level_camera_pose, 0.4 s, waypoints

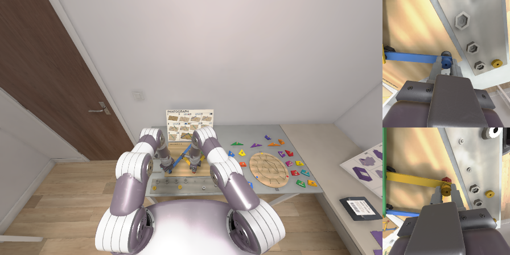R 24 918 419, 0 100 0, -23 0 -97, 24. L -167 931 414, 0 100 1, -66 1 -75, 24. Base. Camera 978, 0 74 67, 100 0 0
R506730355500600500477500403024 L458733354500600501434501425024 B500500500

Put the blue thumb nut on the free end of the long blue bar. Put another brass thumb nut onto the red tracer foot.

R506730355500600501422500438018 L458733353500600501402500480018
